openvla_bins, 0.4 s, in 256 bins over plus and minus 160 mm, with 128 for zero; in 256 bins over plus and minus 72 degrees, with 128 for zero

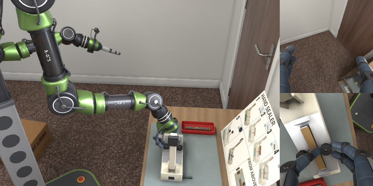R 115 225 1233, 1 80 60, -93 -20 29, 22, tips 0 -21 144, 12 20 146, -12 18 146. L -173 -234 1510, 54 7 84, 77 36 -52, 126, tips 0 75 145, 12 -74 147, -12 -74 147. Base. Camera 1010, -3 -80 -60

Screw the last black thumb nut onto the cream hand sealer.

129 128 128 127 110 114 40 128 129 128 128 128 128 128 128 128 128 128 128 128 128 128 255 128 128 128 128 128 128 128 128 128 128 128 128
